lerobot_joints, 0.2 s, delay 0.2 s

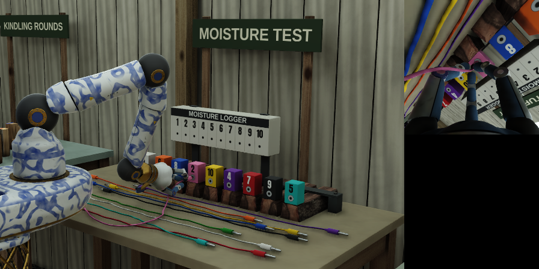R joints 35 64 20 131 -17 -76 -34, 573 -60 850, 94 1 -33, 32 19 93, 11, tips 0 -14 146, 11 6 147, -12 7 147. Torso joints 565. Base. Camera -884 -1360 1364, 76 63 -18, 64 -77 1
{"j1.pos": 34.9, "j2.pos": 64.5, "j3.pos": 20.4, "j4.pos": 130.6, "j5.pos": -17.5, "j6.pos": -76.5, "j7.pos": -33.9, "grip.pos": 8, "thumb_x.pos": 0.0, "thumb_y.pos": -13.5, "thumb_z.pos": 146.4, "index_x.pos": 11.5, "index_y.pos": 6.3, "index_z.pos": 146.8, "middle_x.pos": -11.8, "middle_y.pos": 6.6, "middle_z.pos": 146.6, "t1.pos": 565.0, "forward.pos": 0.0, "left.pos": 0.0, "turn_left.pos": 0.0}

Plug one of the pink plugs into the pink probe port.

{"j1.pos": 34.2, "j2.pos": 65.0, "j3.pos": 21.0, "j4.pos": 127.3, "j5.pos": -17.3, "j6.pos": -74.7, "j7.pos": -33.0, "grip.pos": 0, "thumb_x.pos": 0.0, "thumb_y.pos": 1.6, "thumb_z.pos": 139.9, "index_x.pos": -7.2, "index_y.pos": -4.6, "index_z.pos": 136.3, "middle_x.pos": 6.9, "middle_y.pos": -4.1, "middle_z.pos": 136.0, "t1.pos": 565.1, "forward.pos": -0.2, "left.pos": 0.0, "turn_left.pos": 0.0}
